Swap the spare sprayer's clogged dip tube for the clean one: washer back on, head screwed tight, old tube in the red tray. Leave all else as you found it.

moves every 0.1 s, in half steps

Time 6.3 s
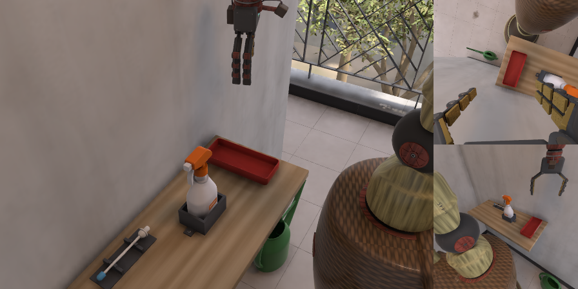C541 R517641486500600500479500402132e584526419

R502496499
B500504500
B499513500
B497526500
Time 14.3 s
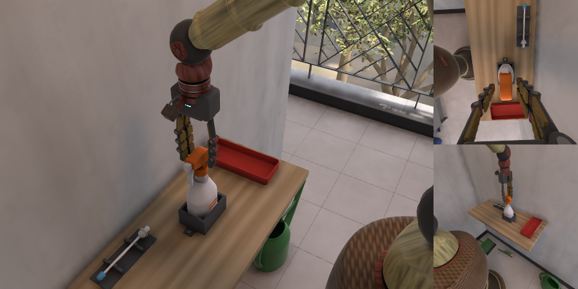C541 R488659426500600499416500554053e562533377

R502496499501500502460
R502496499501500502460
R503496498500500500462
hold
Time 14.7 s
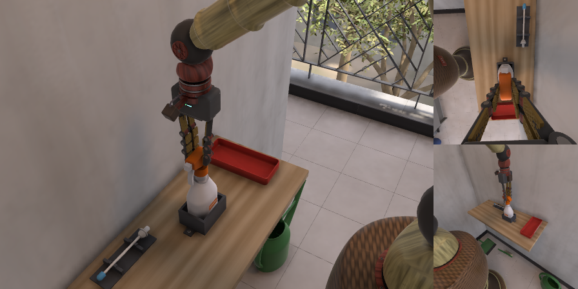C541 R488659426500600500416500554027e562533377

hold
hold
hold
hold
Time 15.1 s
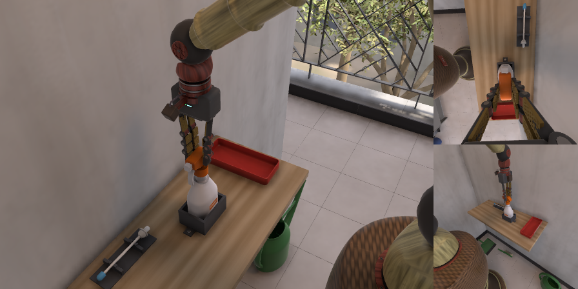C541 R488659426500600499416500554026e562533377

hold
hold
hold
R502496499500484500500
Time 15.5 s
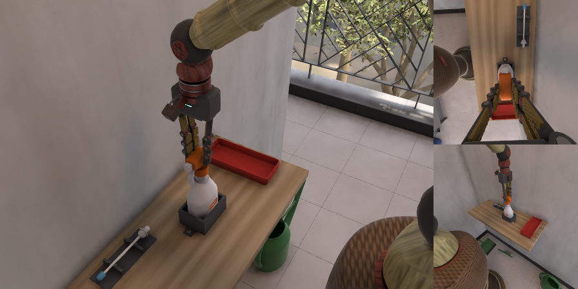C541 R488659426500600499416500554025e562533377

R502496499500468500500
R502496499500454500500
R502496499500446500500
R502496499502438499500
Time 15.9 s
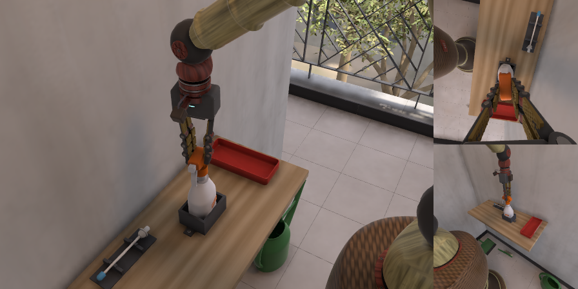C541 R488659426499600499405500530025e562533377

R502496499502426499500
R502496499502412499500
R502496499502404499500
R502496499503394501500
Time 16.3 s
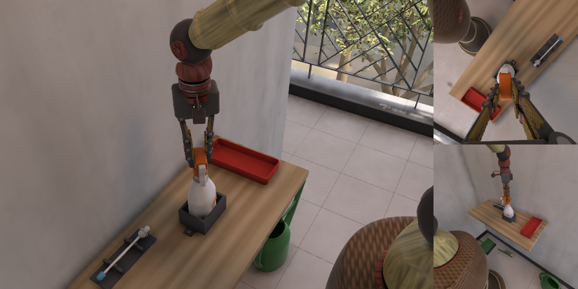C541 R488659426500600499403500476025e562533377

R503496501501388502500
R503496501501386502500
R502496499501386502500
R501496497503386501500
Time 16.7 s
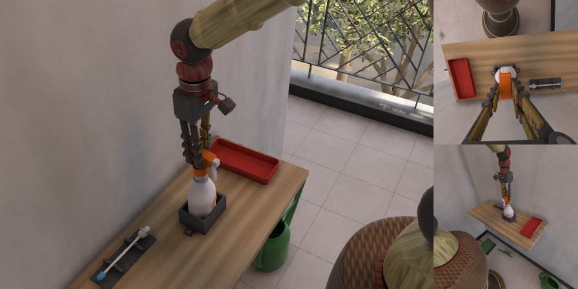C541 R488659426500600499449499414025e562533377

R501496497501386502500
R502496499501388502500
R502496499501388502500
R502496499501386502500
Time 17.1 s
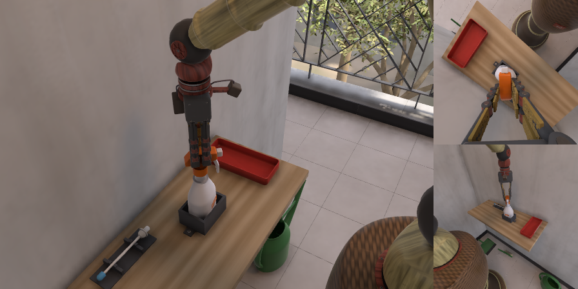C541 R488659426500600500525500403025e562533377

R502496499501386502500
R501496497498386501500
R501496497500386500500
R501496497498386501500
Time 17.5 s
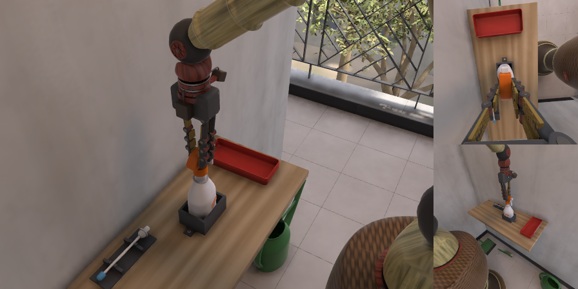C541 R488659426500600500587500450025e562533377

R503496498498386501500
R503496498498386501500
R502496496498386501500
R502496496500386500500
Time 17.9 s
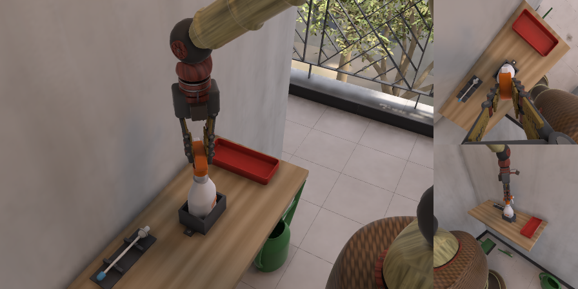C541 R488659426500600500596500527025e562532377

R502496496500392500500
R502496496500430500500
hold
R503496498497494499500
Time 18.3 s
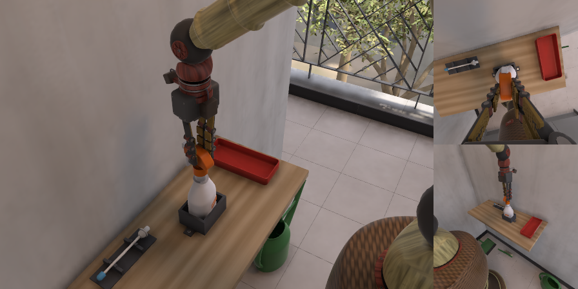C541 R488659426499600501571500570025e563532377

hold
hold
hold
R502498496499500498510
hold
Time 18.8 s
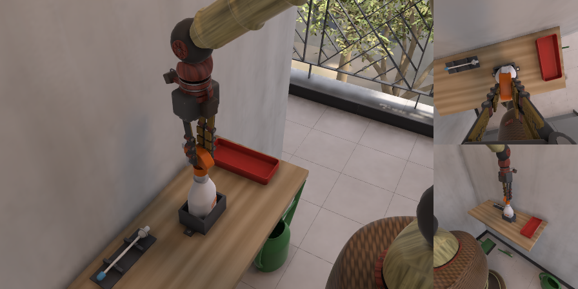C541 R488659426499600500570500571025e563532377

hold
hold
hold
R500496500
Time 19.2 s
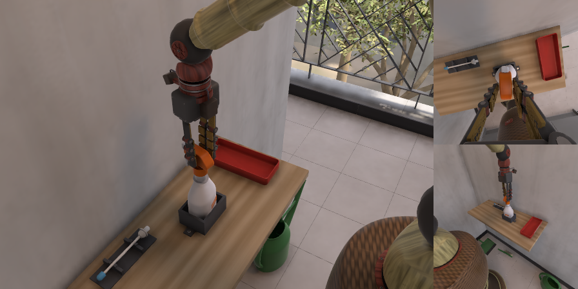C541 R488659426500600500570500571035e562532377

R500486500500500500520
R502468499
R503454498501510502500
R503452498501524502500
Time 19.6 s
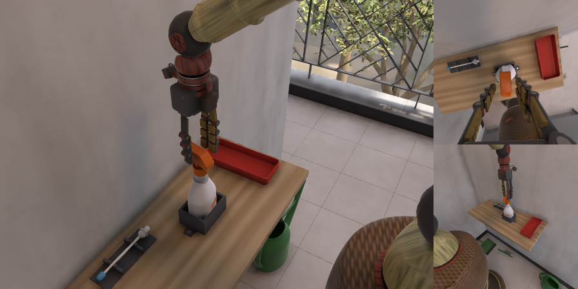C541 R488654426500600500572500569054e564531376

R503464498498552501500
R502480499497584499500
R500494500499608498500
R500498500500616500500
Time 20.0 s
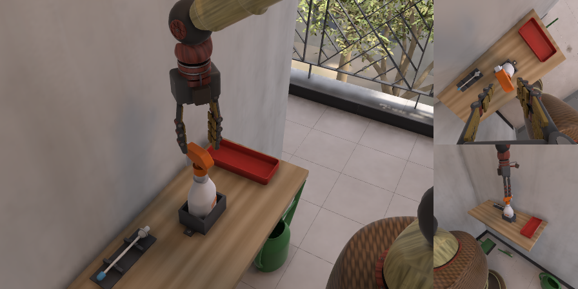C541 R488650426500600500597500524055e565530375

R502498499500616500500
R503496498500616500500
R503498498500618500500
R502498499500618500500
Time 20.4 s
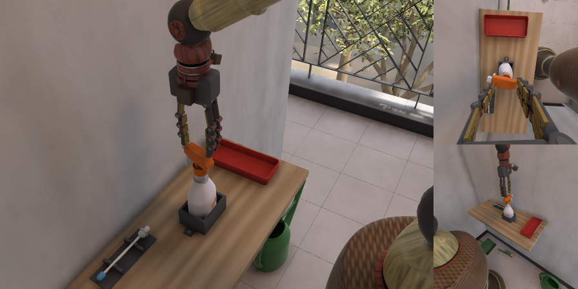C541 R488650426500600500584500445055e565530375

R502498499500618500500
R502496499500616500500
R503496498500616500500
R503496498498618501500
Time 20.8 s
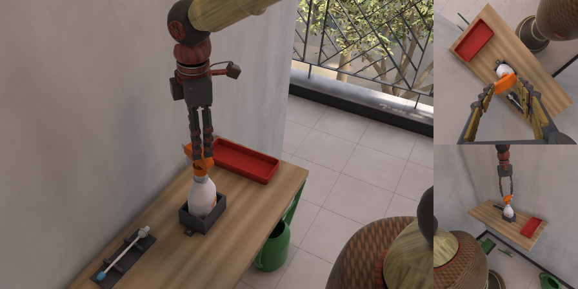C541 R488650426500600500527500404055e565530375

R502498499498618501500
R502498499500616500500
R502498499500616500500
R502496499500618500500
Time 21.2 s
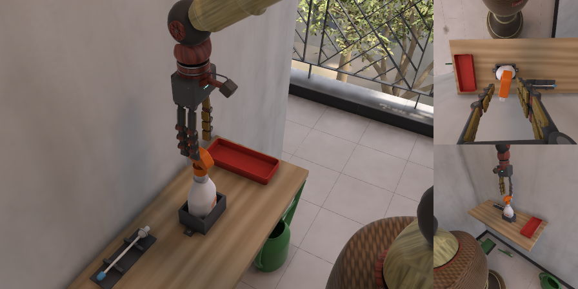C541 R488650426500600500439500420055e565530375

R503496498500618500500
R503496498500616500500
R503498498500616500500
R502498499500618500500
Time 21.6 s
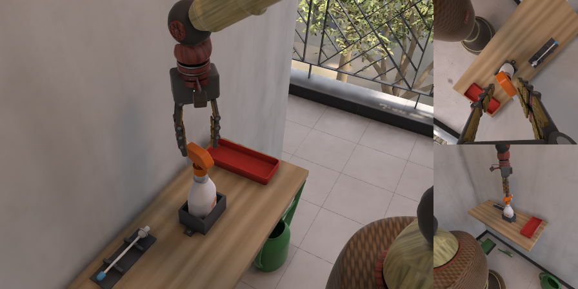C541 R488650426500600500400500490055e565530375

R502498499500618500500
R502496499501618502500
R502496499501616502500
R503496498498616501500
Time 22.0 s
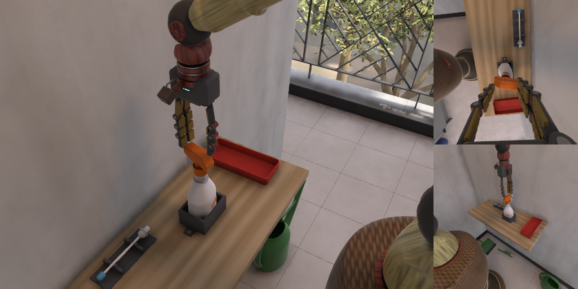C541 R488650426500600500425500567055e566530375

R502496499498616501500
R502498499500618500500
R502498499500618500500
R503498498500618500500
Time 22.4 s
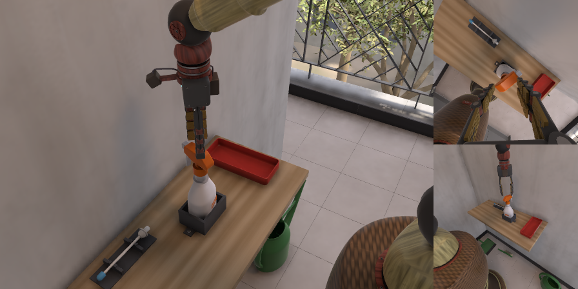C541 R488650426500600500498500600055e565530375

R502506499500592500500
R502524499500548500500
R501538497
R502542499
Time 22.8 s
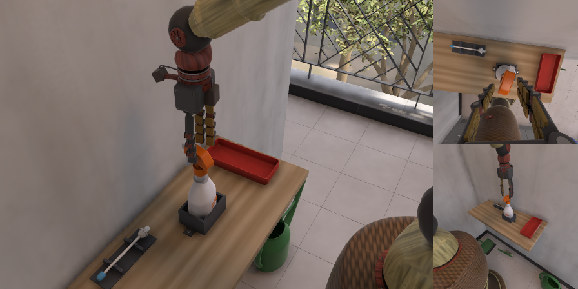C541 R488655426500600499539500592055e564531376

R502530499
R502512499501500502500
hold
hold
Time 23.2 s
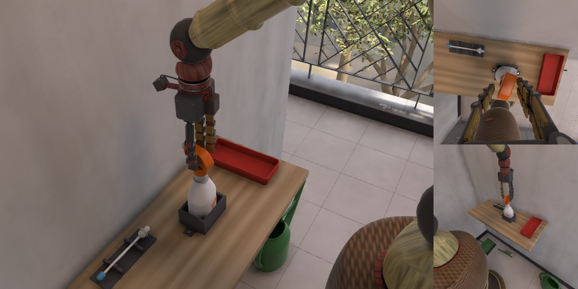C541 R488659426500600500539500592055e562532377

R503496498500500500465
hold
hold
hold
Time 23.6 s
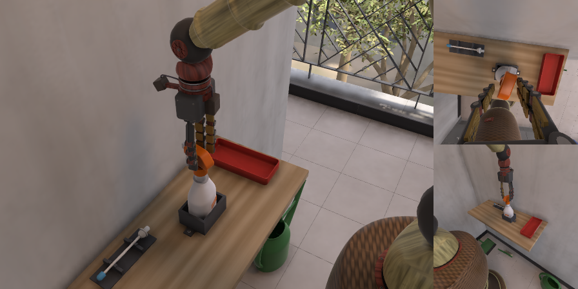C541 R488659426500600500539500592055e562532377

hold
hold
hold
hold
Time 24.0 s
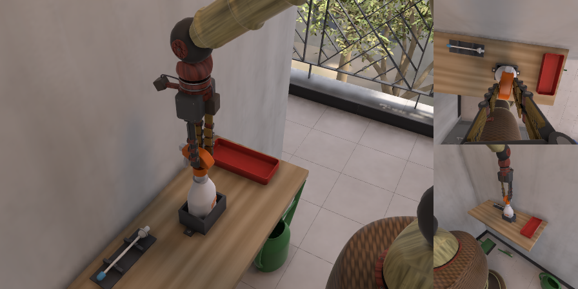C541 R488659426500600500539500592031e562532377

R502498499
hold
hold
hold
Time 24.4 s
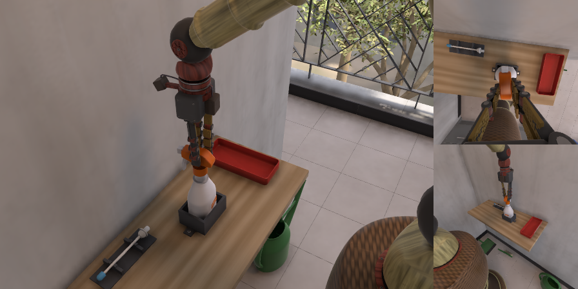C541 R488659426500600499539501592026e562532377

R502498499500484500500
R502498499500458500500
R502498499500428500500
R502496499501404502500
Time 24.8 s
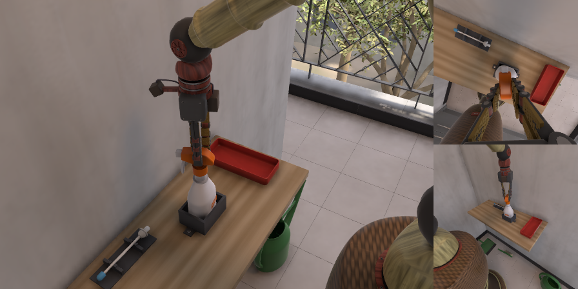C541 R488659426500600499505501600026e562532377

R502496499501390502500
R502496499501386502500
R501496497501386502500
R501496497501384502500
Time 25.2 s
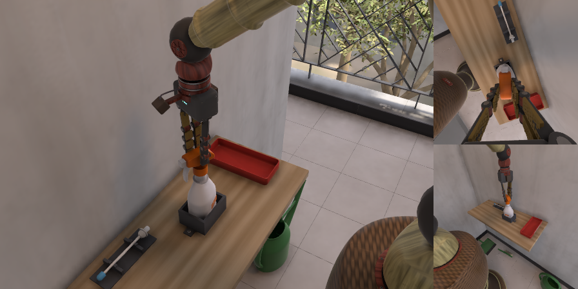C541 R488659426500600500433500574026e562532377

R502496499501384502500
R502496499501384502500
R502496499500384500500
R501496497500384500500
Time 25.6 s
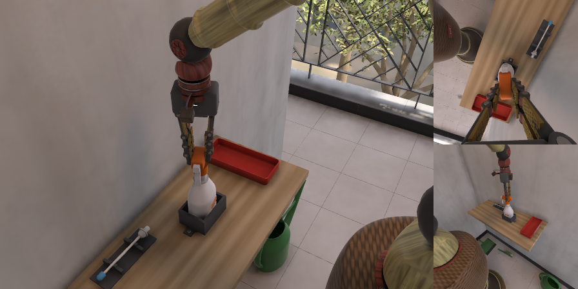C541 R488658426500600500400500502026e562532377

R502496499500386500500
R503496498500386500500
R503496498498384501500
R503496498500384500500
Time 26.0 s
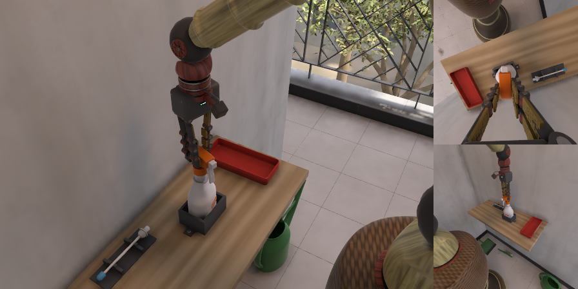C541 R488658426500600500429500429026e562532377

R502498499500384500500
R502498499500384500500
R502498499500384500500
R503498498500384500500
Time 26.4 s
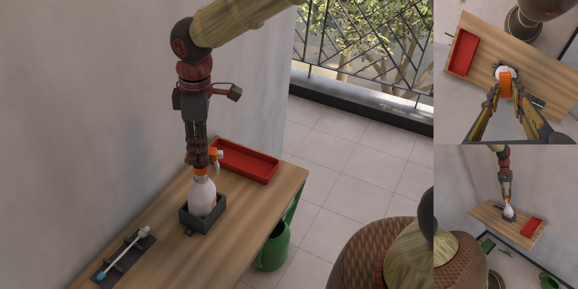C541 R488658426500600500502500400026e562532377

R503498498500384500500
R503498498500384500500
R502498499500386500500
R502498499502386499500
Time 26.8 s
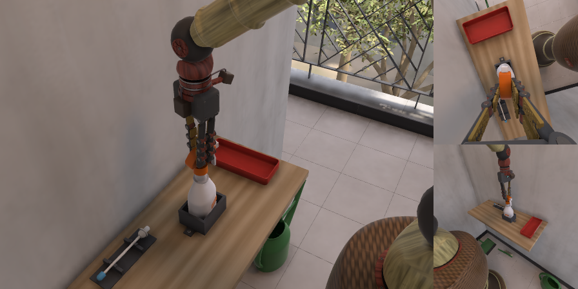C541 R488658426499600500574500432026e563532377

R502498499502384499500
R502498499502384499500
R502496499500384500500
R502496499502384499500
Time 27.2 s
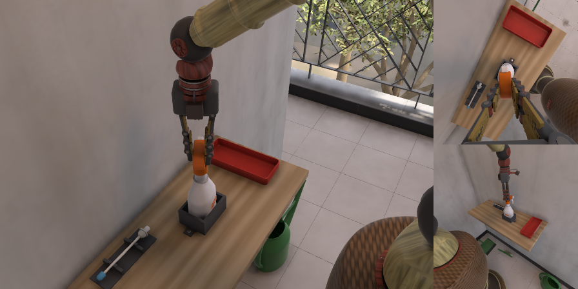C541 R488658426499600500600501507026e563532377

R502496499502384499500
R502496499502384499500
R502496499500408500500
R503498498500452500500
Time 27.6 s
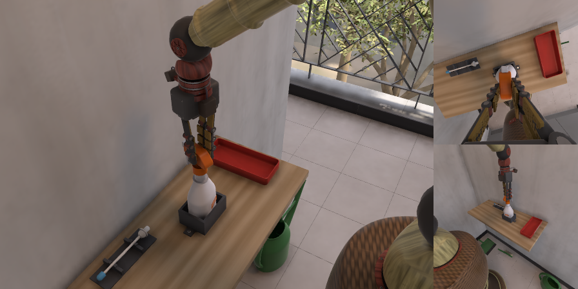C541 R488658426500600499572501569026e562532377

hold
hold
R502498499
R502498499500500500510
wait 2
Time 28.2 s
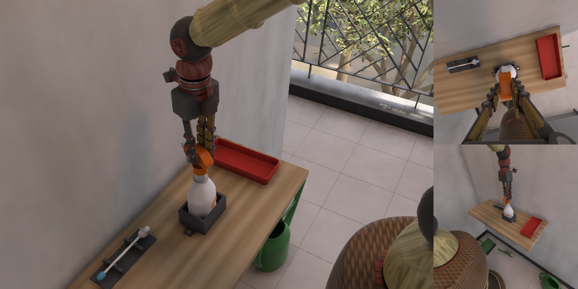C541 R488658426500600499571501570026e562532377

hold
hold
hold
R502492499500500500520
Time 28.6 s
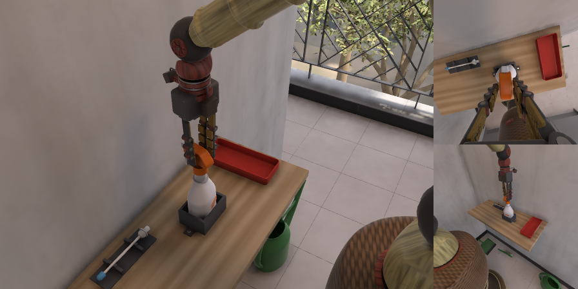C541 R488658426500600499571501571036e562532377

R502476499
R502460499500502500500
R503452498501514502500
R503456498500534500500
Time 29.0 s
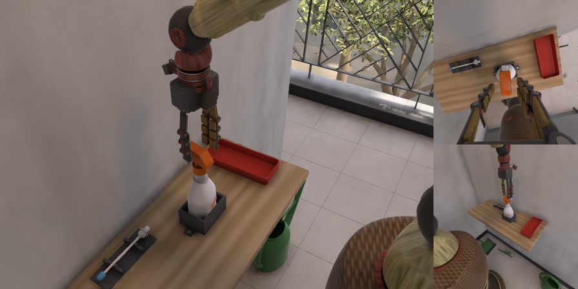C541 R488652426500600500573501568056e565531375

R503472498500568500500
R500490500500598500500
R502498499500614500500
R502498499500618500500
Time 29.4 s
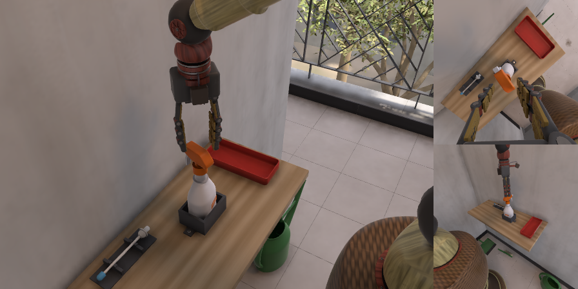C541 R488649426500600500599500514056e566530375

R503496498500618500500
R502498499498616501500
R502496499498616501500
R502498499500618500500
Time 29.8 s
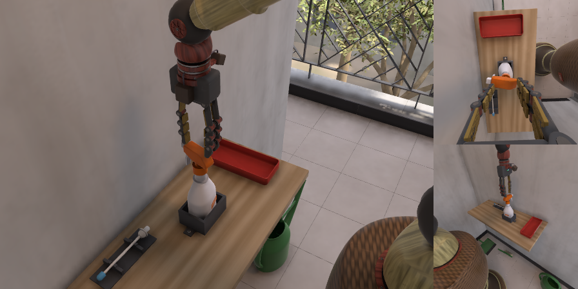C541 R488649426499600500578500437056e566530375

R502496499500618500500
R502498499500618500500
R502496499500616500500
R503498498500616500500
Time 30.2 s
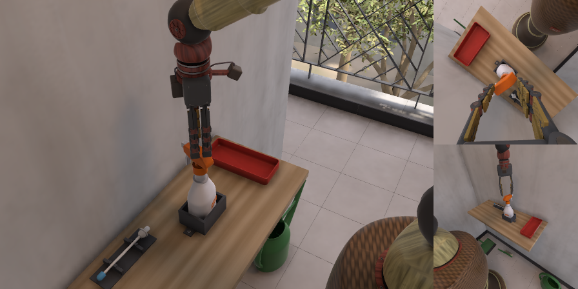C541 R488649426500600500507500400056e566530375

R503496498498618501500
R503498498498618501500
R502496499500616500500
R502498499500616500500
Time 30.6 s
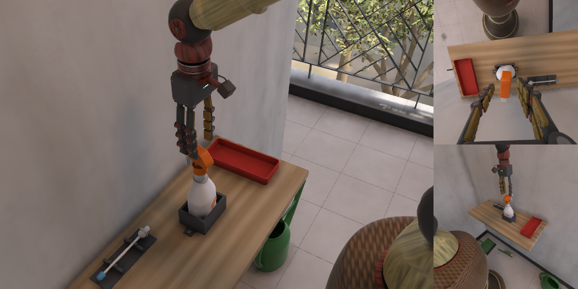C541 R488649426500600500431500427056e566530375

R502496499500618500500
R502496499498618501500
R502496499500616500500
R502498499500616500500
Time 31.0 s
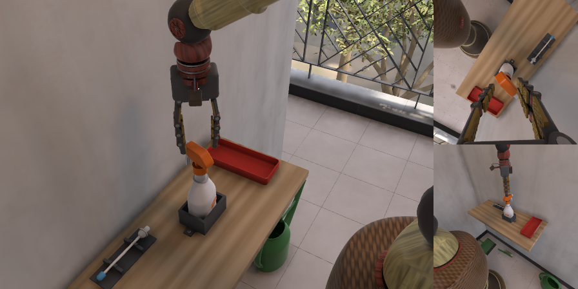C541 R488649426500600500400500501056e566530375

R502498499500618500500
R502496499501618502500
R503496498500618500500
R503496498498616501500
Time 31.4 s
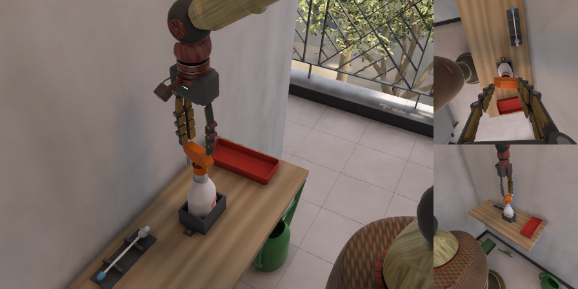C541 R488649426500600500433500574056e566530375

R502498499498616501500
R502498499500618500500
R502498499500618500500
R502500499500610500500
